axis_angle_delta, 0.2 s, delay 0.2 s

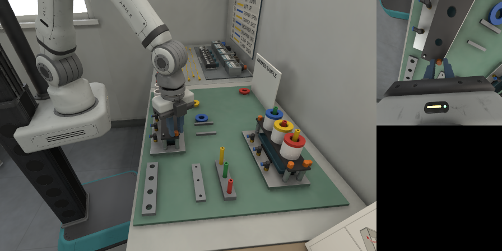R 378 -332 919, 0 0 -100, 97 24 0, 20. Base. Camera 260 -814 1302, 25 76 -59, 94 -33 -3

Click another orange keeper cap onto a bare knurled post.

position: 6.7 0.0 1.7; rotation: 0.20 0.01 -0.98 17.8; gripper: 2.7
